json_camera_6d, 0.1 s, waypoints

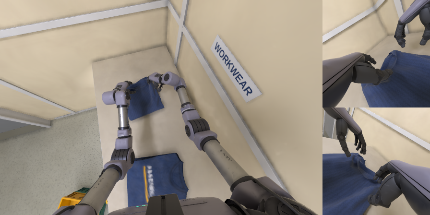R -66 -168 810, -19 30 93, -72 -69 8, 43, tips 15 18 125, 23 76 126, 5 76 125, -13 76 122, -34 76 109. L -234 -117 791, 10 20 97, -2 98 -20, 49, tips 57 -43 117, 26 -110 121, 5 -104 128, -14 -88 123, -35 -82 109. Base. Camera 802, 0 -36 -93
{"right": {"position": [-0.066, -0.168, 0.810], "rotation": [-0.666, 0.660, -0.349, -0.722, -0.687, 0.079], "gripper": 0.043, "thumb": [0.015, 0.018, 0.125], "index": [0.023, 0.076, 0.126], "middle": [0.005, 0.076, 0.125], "ring": [-0.013, 0.076, 0.122], "little": [-0.034, 0.076, 0.109]}, "left": {"position": [-0.234, -0.117, 0.791], "rotation": [0.994, -0.005, -0.106, -0.016, 0.981, -0.196], "gripper": 0.049, "thumb": [0.057, -0.043, 0.117], "index": [0.026, -0.110, 0.121], "middle": [0.005, -0.104, 0.128], "ring": [-0.014, -0.088, 0.123], "little": [-0.035, -0.082, 0.109]}, "base": [0.000, 0.000, 0.000]}

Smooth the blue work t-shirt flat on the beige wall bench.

{"right": {"position": [-0.066, -0.168, 0.810], "rotation": [-0.669, 0.659, -0.343, -0.719, -0.690, 0.077], "gripper": 0.043, "thumb": [0.015, 0.018, 0.125], "index": [0.023, 0.075, 0.125], "middle": [0.005, 0.076, 0.125], "ring": [-0.013, 0.076, 0.122], "little": [-0.035, 0.076, 0.109]}, "left": {"position": [-0.234, -0.117, 0.791], "rotation": [0.994, -0.005, -0.106, -0.016, 0.981, -0.196], "gripper": 0.041, "thumb": [0.067, -0.088, 0.086], "index": [0.030, -0.140, 0.101], "middle": [0.005, -0.144, 0.110], "ring": [-0.019, -0.130, 0.109], "little": [-0.041, -0.106, 0.099]}, "base": [0.000, 0.000, 0.000]}
